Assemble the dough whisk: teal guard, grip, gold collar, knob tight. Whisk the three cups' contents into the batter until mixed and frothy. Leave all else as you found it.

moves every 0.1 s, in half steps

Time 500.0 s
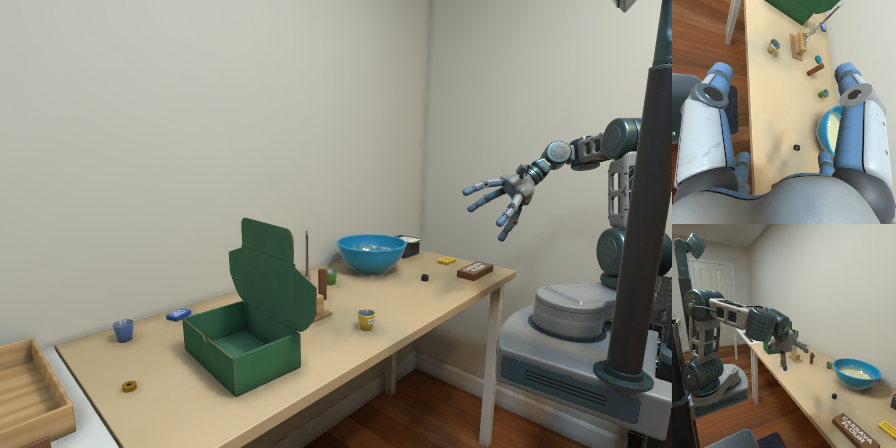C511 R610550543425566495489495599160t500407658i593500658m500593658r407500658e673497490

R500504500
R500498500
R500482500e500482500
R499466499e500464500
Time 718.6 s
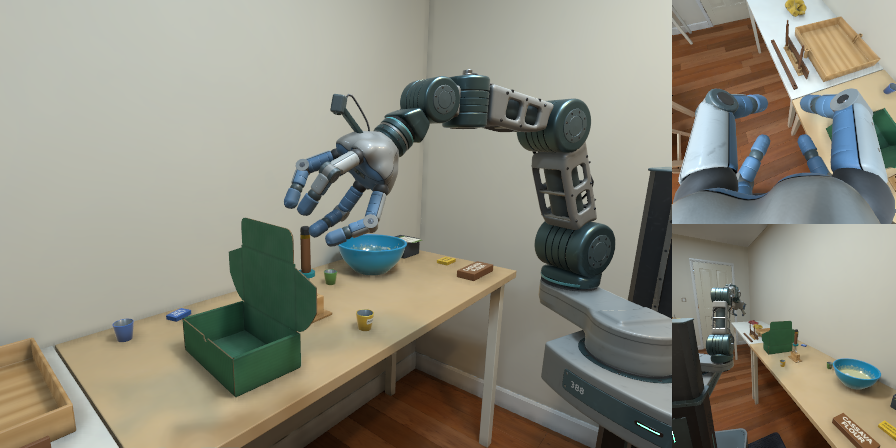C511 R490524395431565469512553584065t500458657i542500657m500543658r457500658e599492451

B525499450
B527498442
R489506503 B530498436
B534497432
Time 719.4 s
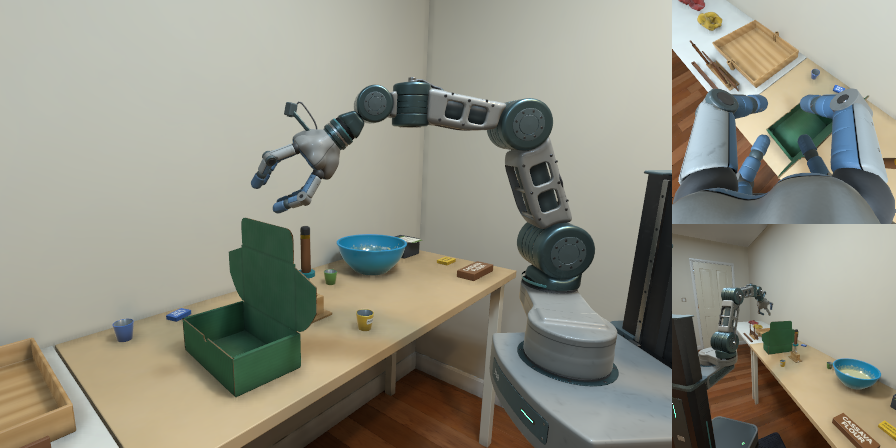C511 R466521454423564500545554571065t500458657i542500657m500543658r457500658e588491459

B537497421
B537497422
B538496421
B540496421
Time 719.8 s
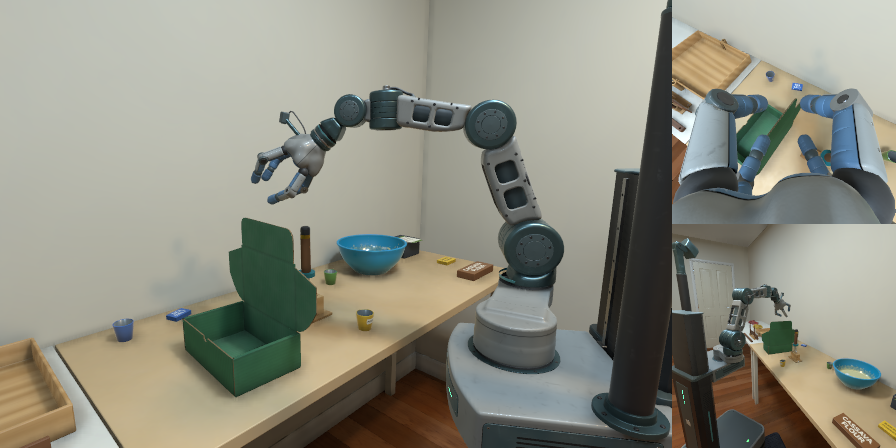C511 R460523494427565519562554557065t500458657i542500657m500543658r457500658e584490465

B538497424
B536497428
B534497430
B532497434
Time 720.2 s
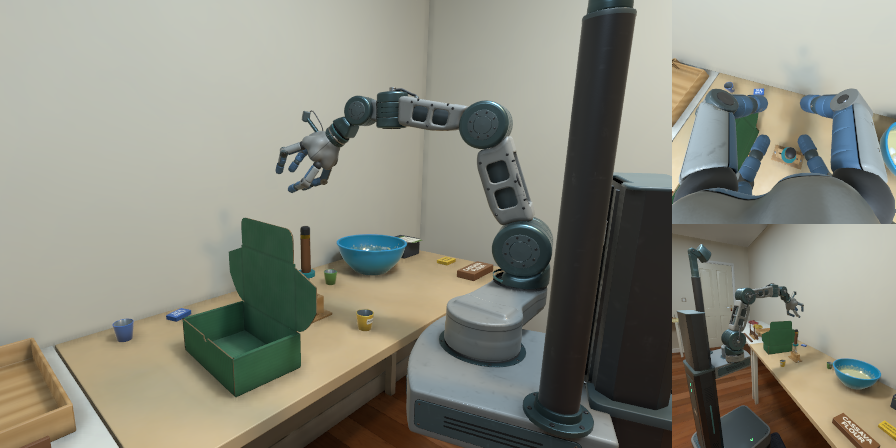C511 R472519526432563537573555541065t500458657i542500657m500543658r457500658e580490473

B530497439
B529498444
B526498450
B523498456
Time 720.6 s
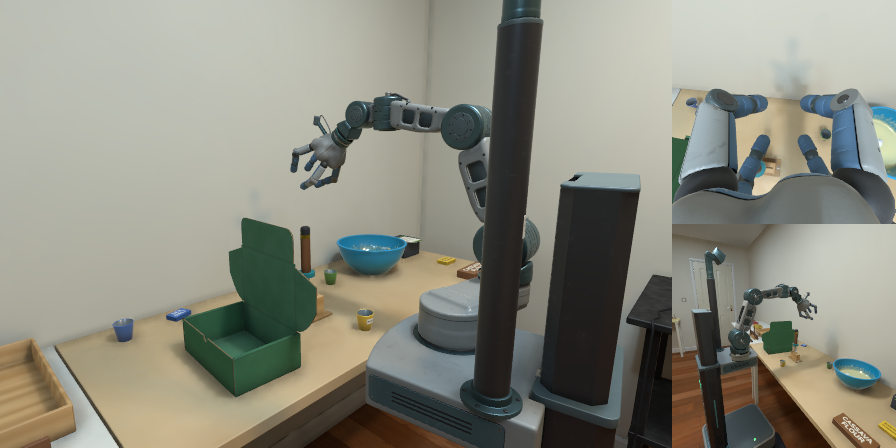C511 R478521553440564548580554527065t500458657i542500657m500543658r457500658e576491481

R494504503 B520499462
B517499469
R502502504 B514499474
B510499479
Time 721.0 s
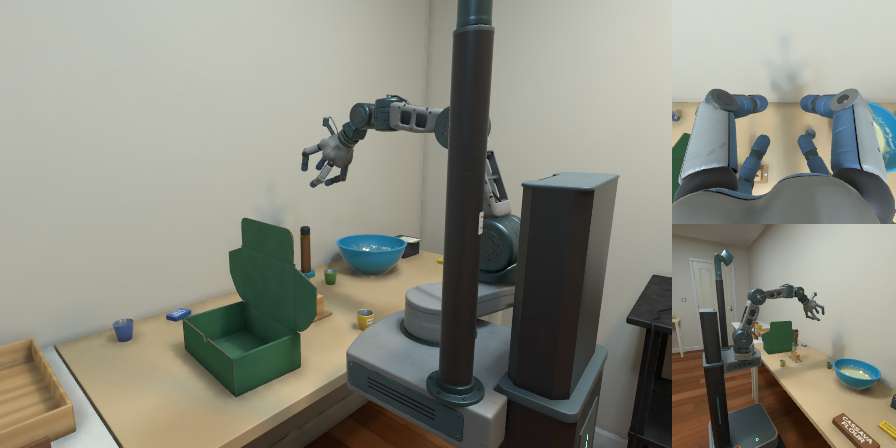C511 R484522567445564554582554519065t500458657i542500657m500543658r457500658e575491486

B506499487
R500502503 B503499493
hold
hold
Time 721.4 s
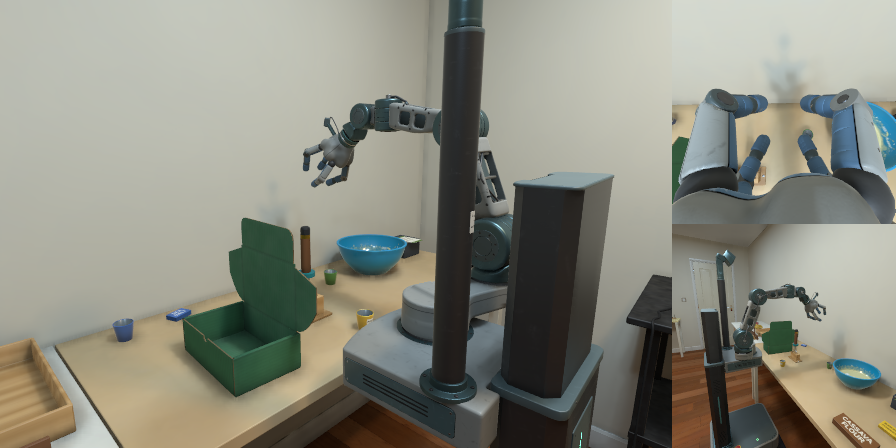C511 R485522568446564554582554518065t500458657i542500657m500543658r457500658e575491487

hold
hold
hold
hold
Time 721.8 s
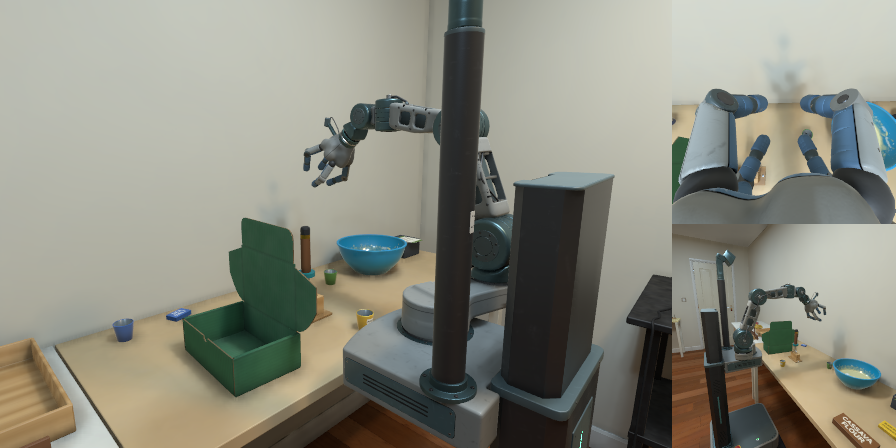C511 R485522568446564554582554518065t500458657i542500657m500543658r457500658e575491487

hold
hold
hold
R511516491505486486500t500505500i496500500m500494499r506500499 B500500500
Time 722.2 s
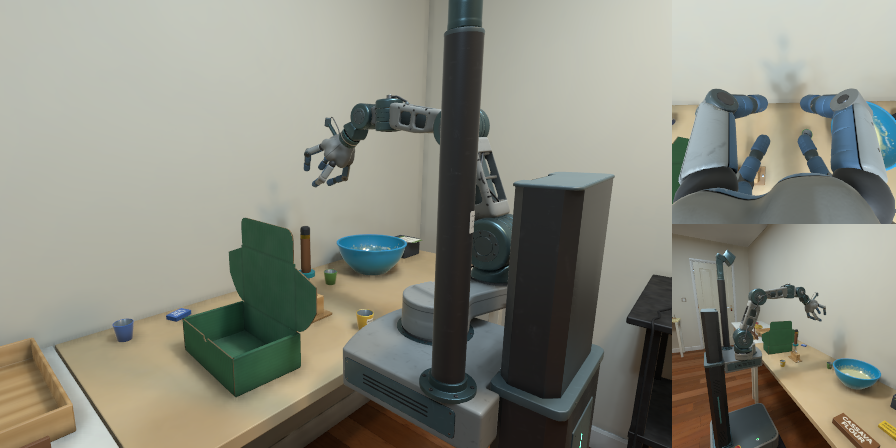C511 R485522568446565554583553519065t500458657i542500657m500542658r457500658e575491487

R517532478511470470500
R515544465519452452500t500505500i496500500m500494500r505500500
R507550460523440440500t500500501i499500500m500499500r501500500
R497548456522430434500t500503499i495500499m500495499r505500499
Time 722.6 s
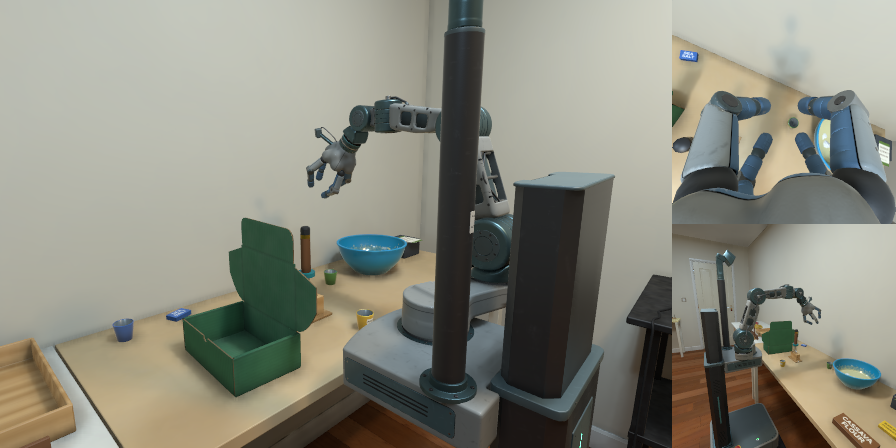C511 R488531560454576546582517555055t500463658i538500657m500537657r462500657e575490485

R491540454520422434500t500501500i498500500m500499500r502500500
R487532455518416438500t500504499i497500499m500496499r504500499
R482526457516412441500t500499501i501500501m500501501r499500501
R477522457515406446500t500500501i500500501r499500501
